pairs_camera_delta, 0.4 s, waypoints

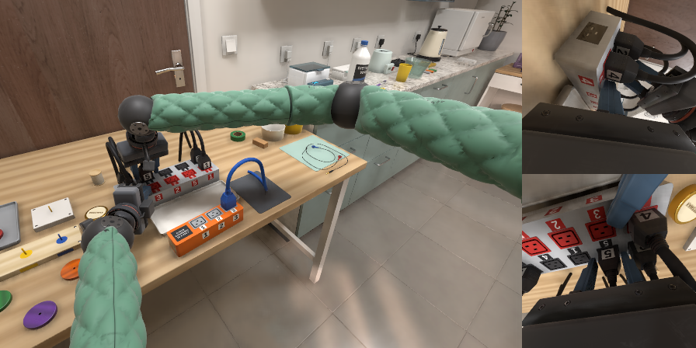R -326 -7 735, -28 59 76, -77 34 -54, 43. L -304 44 687, -7 -39 92, 3 -92 -38, 0. Camera 511, 4 -81 -59

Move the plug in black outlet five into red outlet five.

R: position x=-1 y=+3 z=+1 rotation rx=+0.4 ry=+0.7 rz=-0.1 grip=-23 | L: position x=+0 y=+15 z=+15 rotation rx=-2.8 ry=+0.3 rz=-0.2
